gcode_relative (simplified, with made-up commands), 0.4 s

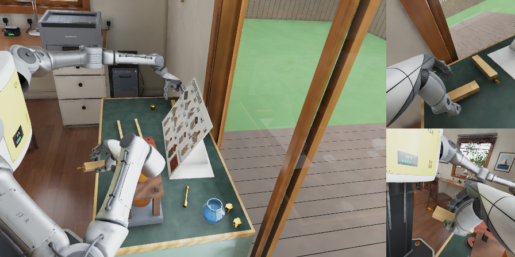R 348 -66 193, -57 20 -79, -27 87 42, 18, tips 16 33 133, 25 67 135, 6 68 135, -12 46 60. L 722 607 60, 1 -26 -97, -100 0 -1, 73, tips 11 -6 134, 26 -95 136, 7 -95 135, -11 -43 71. Base. Camera 452 -827 866, 22 79 -57, 97 -21 9

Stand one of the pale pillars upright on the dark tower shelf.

T1 G91 G1 X17.8 Y-33.5 Z29.3 A-0.7 B22.3 C-21.8 S3.9
T1 M100 (thumb) -1.0 0.1 -0.1
T2 G91 G1 X-0.3 Y0.1 Z0.1 A0.0 B0.0 C0.0 S73.3
